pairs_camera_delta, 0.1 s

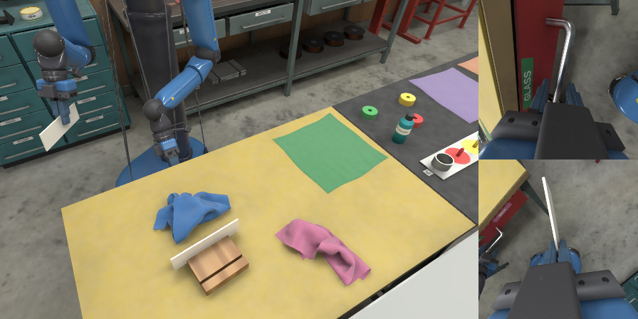R -546 -122 974, -5 92 39, -99 -8 7, 8. L -215 46 1087, 27 93 26, -40 -13 91, 36. Base. Camera 1564, 0 -68 -73

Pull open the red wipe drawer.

R: position x=+0 y=+0 z=+0 grip=-8 | L: position x=+3 y=+8 z=+3 rotation rx=-0.1 ry=+0.0 rz=+0.1 | base forward=+0 left=+0 turn_left=+0.0
